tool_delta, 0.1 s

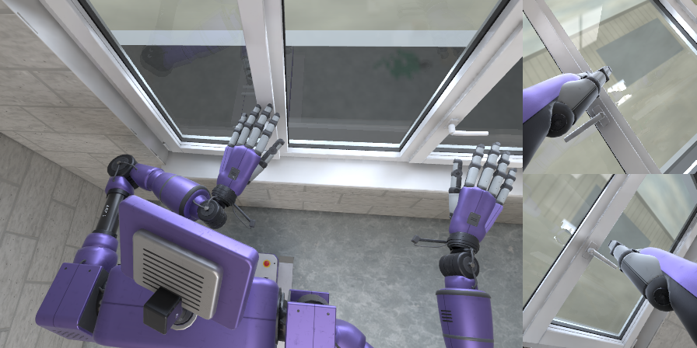R 623 1238 390, 26 71 65, 34 -70 63, 49, tips 97 182 130, 46 246 176, 8 268 179, -31 254 170, -70 215 149. L -98 1186 539, 36 66 66, -30 75 -59, 52, tips 97 -182 131, 46 -251 170, 8 -269 179, -31 -253 171, -68 -211 155. Camera 2361, -9 93 35, 100 9 0

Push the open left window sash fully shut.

R500500500500500500500t500500500i501505493m500500500r500500501 L499511521499494497499t500500500m500501500r501500500l499496494
